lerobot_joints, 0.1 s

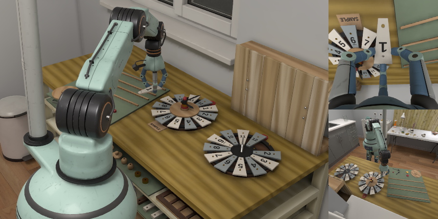R joints -39 63 53 -3 61 -18, 522 422 116, 0 0 -100, 53 85 0, 39, tips 0 -28 146, 24 14 146, -24 13 146. Torso joints 318. Base. Camera -429 -897 974, 52 68 -51, 80 -61 0
{"j1.pos": -38.8, "j2.pos": 62.8, "j3.pos": 53.0, "j4.pos": -3.4, "j5.pos": 60.7, "j6.pos": -17.5, "grip.pos": 27, "thumb_x.pos": 0.0, "thumb_y.pos": -28.0, "thumb_z.pos": 145.9, "index_x.pos": 23.7, "index_y.pos": 13.6, "index_z.pos": 146.0, "middle_x.pos": -23.6, "middle_y.pos": 13.4, "middle_z.pos": 145.6, "t1.pos": 317.7, "forward.pos": 0.0, "left.pos": 0.0, "turn_left.pos": 0.0}

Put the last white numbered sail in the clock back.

{"j1.pos": -38.9, "j2.pos": 63.2, "j3.pos": 52.4, "j4.pos": -3.5, "j5.pos": 61.1, "j6.pos": -17.4, "grip.pos": 17, "thumb_x.pos": 0.0, "thumb_y.pos": -17.9, "thumb_z.pos": 142.4, "index_x.pos": 12.7, "index_y.pos": 3.6, "index_z.pos": 141.0, "middle_x.pos": -12.7, "middle_y.pos": 7.0, "middle_z.pos": 141.0, "t1.pos": 317.7, "forward.pos": 0.0, "left.pos": -8.9, "turn_left.pos": 0.0}
